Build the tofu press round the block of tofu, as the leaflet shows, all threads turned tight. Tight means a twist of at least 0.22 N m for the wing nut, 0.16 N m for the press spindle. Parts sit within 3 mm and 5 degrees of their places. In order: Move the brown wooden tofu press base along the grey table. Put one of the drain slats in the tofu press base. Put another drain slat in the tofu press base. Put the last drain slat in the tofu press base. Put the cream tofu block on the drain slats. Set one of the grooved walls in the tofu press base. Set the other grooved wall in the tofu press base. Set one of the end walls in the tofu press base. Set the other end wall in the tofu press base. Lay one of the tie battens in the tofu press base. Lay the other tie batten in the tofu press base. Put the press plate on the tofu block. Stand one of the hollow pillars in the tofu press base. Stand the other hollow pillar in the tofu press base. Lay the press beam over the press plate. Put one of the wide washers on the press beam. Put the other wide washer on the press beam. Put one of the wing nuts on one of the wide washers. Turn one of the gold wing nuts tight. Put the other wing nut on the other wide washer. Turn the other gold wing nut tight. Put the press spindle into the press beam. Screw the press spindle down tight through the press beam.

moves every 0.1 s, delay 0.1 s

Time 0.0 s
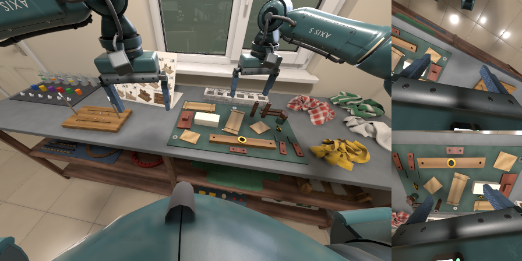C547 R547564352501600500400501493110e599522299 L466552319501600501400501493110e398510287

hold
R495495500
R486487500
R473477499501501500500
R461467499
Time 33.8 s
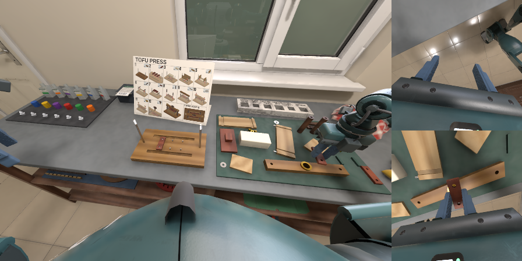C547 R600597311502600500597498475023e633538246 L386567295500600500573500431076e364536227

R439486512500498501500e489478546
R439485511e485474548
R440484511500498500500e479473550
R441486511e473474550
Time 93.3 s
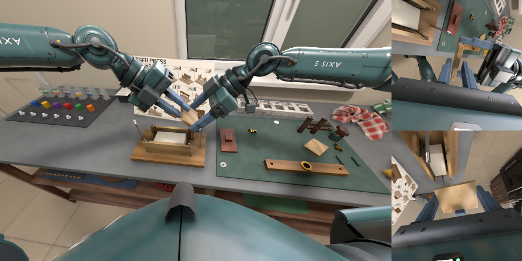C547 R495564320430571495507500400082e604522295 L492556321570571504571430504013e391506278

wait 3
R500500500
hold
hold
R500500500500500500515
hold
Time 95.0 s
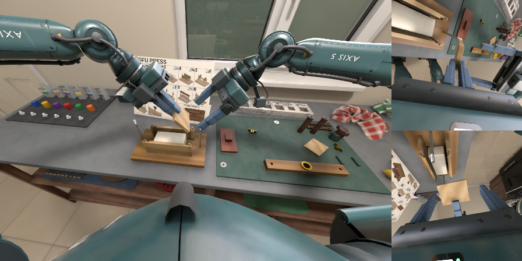C547 R502559320430572495509502400097e609522291 L484560324557582503582443501009e393504278

R554510505516483492500 L445530524501507533500e524487511
R561516506518479491500 L451529522500507530500e523493513
R564517507519476490500 L461526518500506524500e517502514
R564519507518476489500 L475523511500503514500e507510512
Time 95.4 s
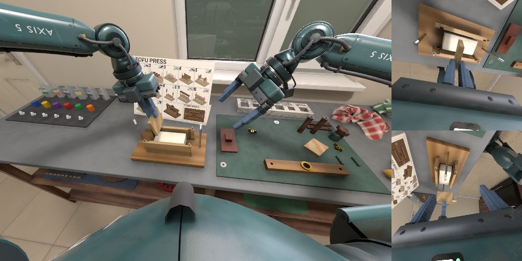C547 R529562323441580496538523411097e621527276 L460574335511599501599489490009e403499284

R564521507517475489500 L488520505500501507500e503510509
R565522507515474489500 L496512501500501503500
R564522507514474489500
R563524506513474489500 L500500500
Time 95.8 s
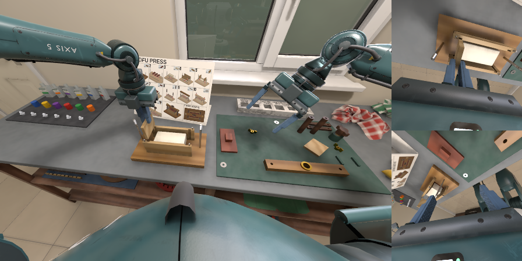C547 R554570325454589496569533436097e626531268 L455581338501600501599499488009e404502286

R563525507512473489500
R564527507511473489500
R562528507510473489500
R562529506509473489500
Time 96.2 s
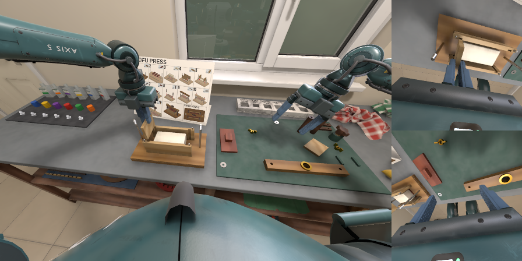C547 R582581328469595497592529475097e629534260 L455581338501600501599499488009e404502286

R561529506507473489500
R560529507506473489500
R560530507505473489500
R553528506504475490500
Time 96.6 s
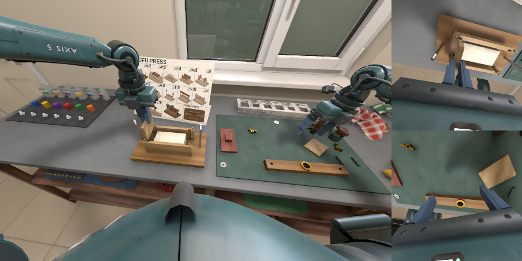C547 R609594330485599498597515518097e630537257 L455581338501600501599499488009e404502286

R547525505503478491500
R534518505502484493500e499499504
R522512504501489495500
R511505502
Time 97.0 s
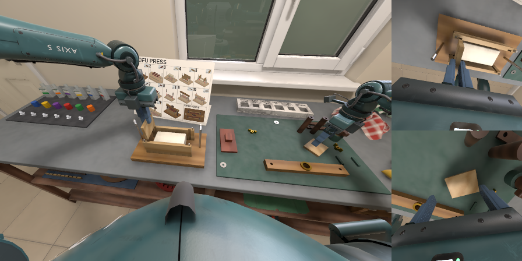C547 R629605332498600499587502548097e630538258 L455581338501600501599499488009e404503286

hold
hold
hold
hold
L500500500
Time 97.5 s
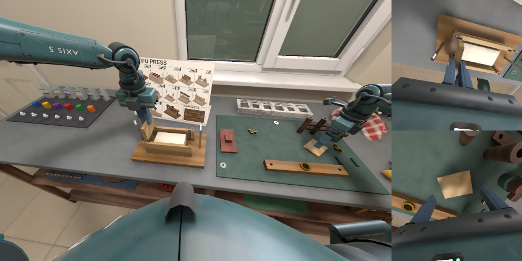C547 R632606333500600500585500552097e630539258 L455582338501600501599499488009e404503287

L500501501498500501500
L501503502495500501500
L501504503494500501500
L501503502495500501500
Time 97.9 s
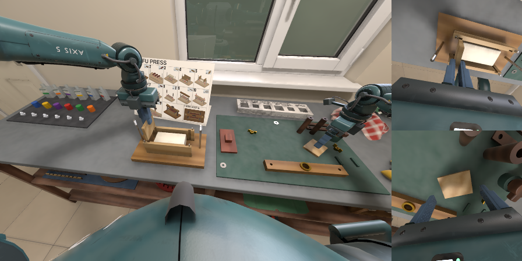C547 R632606333500600500585500552097e630539258 L455582338500600496599500488009e405504288

L501503501
L500505501
L499505500
L500504500501500500500
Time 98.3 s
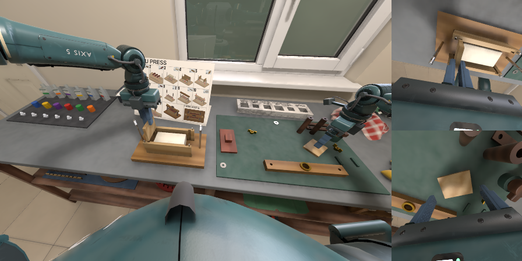C547 R632606333500600500585500552097e630539258 L455584339499600493599500488009e407505290

L500502499502500500500
L500501499503500499500
L500501499504500499500
L500502498504500499500
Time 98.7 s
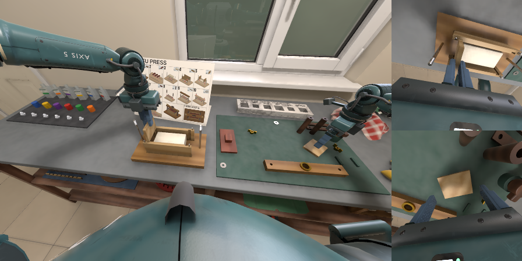C547 R632606333500600500585500552097e630539258 L455585338500600497599500488009e406505289

L500502498504500500500e495502496
Re500499500 L500504499503500500500e494506497
R500500500 L500504499e494507499
L500504499e495507501
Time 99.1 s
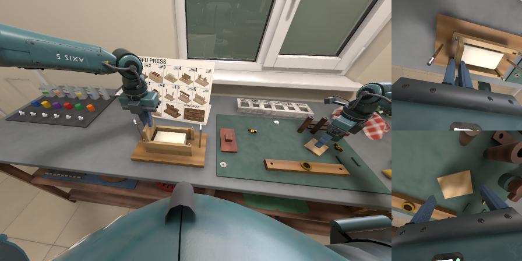C547 R632605333500600500585500552097e630538258 L455585338500600501599500487009e404505288

L500503500
hold
L500500500501500500500
hold
